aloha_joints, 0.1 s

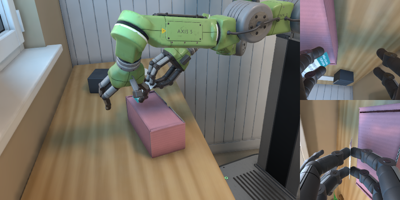R joints -35 -14 49 86 -2 -87 -126, 588 16 973, 82 3 -57, -57 -2 -82, 0, tips 18 -5 146, 18 7 146, -18 5 146, -18 -7 146. L joints 0 53 25 21 71 -120 -134, 705 77 970, 3 -50 -87, 100 2 3, 84, tips 18 50 146, 18 -50 146, -18 -50 146, -18 50 146. Torso joints 683. Base. Camera 871 774 1326, -30 -84 -46, -93 36 -6
[0.007, 0.932, 0.442, 0.375, 1.240, -2.092, -2.346, 0.67, 0.018, 0.050, 0.146, 0.018, -0.050, 0.146, -0.018, -0.050, 0.146, -0.018, 0.050, 0.146, -0.605, -0.247, 0.861, 1.507, -0.043, -1.517, -2.198, 0.00, 0.018, -0.005, 0.146, 0.018, 0.007, 0.146, -0.018, 0.005, 0.146, -0.018, -0.007, 0.146, 0.683, 0.000, 0.000, 0.000]

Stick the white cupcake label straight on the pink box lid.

[0.007, 0.932, 0.443, 0.375, 1.239, -2.092, -2.346, 0.67, 0.018, 0.050, 0.146, 0.018, -0.050, 0.146, -0.018, -0.050, 0.146, -0.018, 0.051, 0.146, -0.695, -0.184, 0.835, 1.431, -0.127, -1.545, -2.070, 0.00, 0.018, 0.001, 0.144, 0.018, 0.000, 0.143, -0.018, -0.001, 0.144, -0.018, -0.001, 0.143, 0.683, 0.000, 0.000, 0.000]
